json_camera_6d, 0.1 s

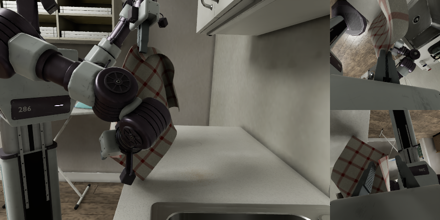R -132 114 572, -43 40 81, -87 7 -50, 52. L -66 -158 627, -4 100 -6, 52 -3 -85, 3. Camera 376, 3 -98 -21
{"right": {"position": [-0.132, 0.114, 0.572], "rotation": [0.258, 0.913, -0.317, -0.866, 0.073, -0.495], "gripper": 0.052}, "left": {"position": [-0.066, -0.158, 0.627], "rotation": [0.851, 0.069, 0.520, 0.523, -0.032, -0.852], "gripper": 0.003}}

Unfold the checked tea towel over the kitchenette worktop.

{"right": {"position": [-0.138, 0.111, 0.583], "rotation": [0.258, 0.912, -0.318, -0.867, 0.074, -0.493], "gripper": 0.053}, "left": {"position": [-0.066, -0.158, 0.627], "rotation": [0.852, 0.068, 0.520, 0.522, -0.033, -0.852], "gripper": 0.000}}
